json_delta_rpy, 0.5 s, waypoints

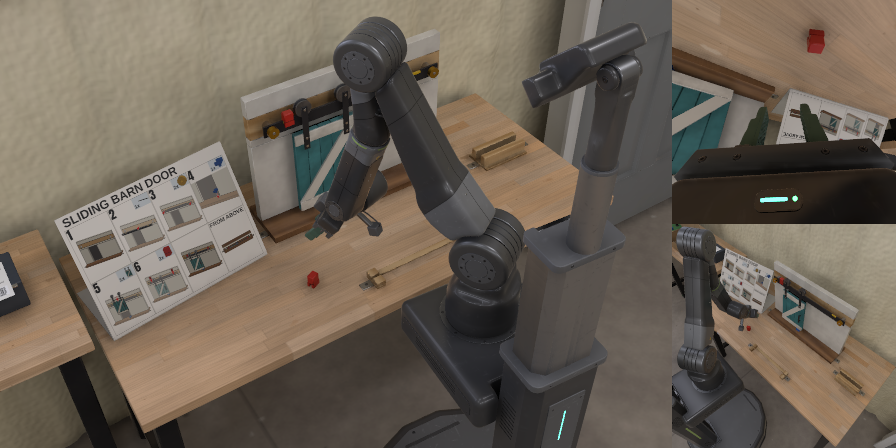R 453 185 147, 54 30 -79, -62 78 -13, 42. Base. Camera -846 713 1430, 68 -30 -67, -44 -90 -4

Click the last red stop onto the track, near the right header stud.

{"arm": {"position": {"x": -55.6, "y": 17.0, "z": -85.5}, "rotation": {"roll": 10.4, "pitch": -1.6, "yaw": -7.8}}}
